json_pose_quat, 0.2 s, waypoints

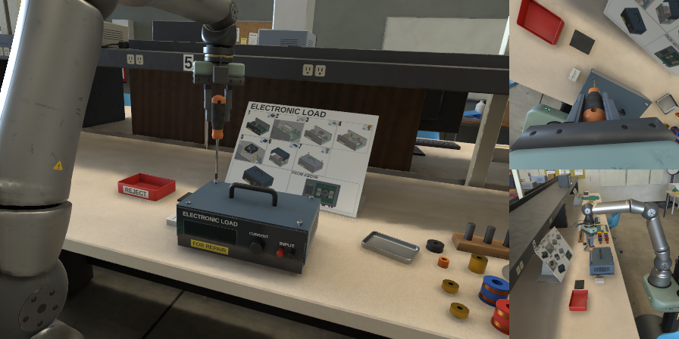R 529 -46 266, 0 0 -100, 52 -85 0, 31. Base. Camera -194 -362 388, 91 28 -30, 31 -95 6
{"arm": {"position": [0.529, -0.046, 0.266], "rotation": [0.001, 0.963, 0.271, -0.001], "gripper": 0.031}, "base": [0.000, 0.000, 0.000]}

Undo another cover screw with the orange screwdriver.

{"arm": {"position": [0.529, -0.048, 0.266], "rotation": [0.000, 1.000, 0.019, -0.001], "gripper": 0.022}}
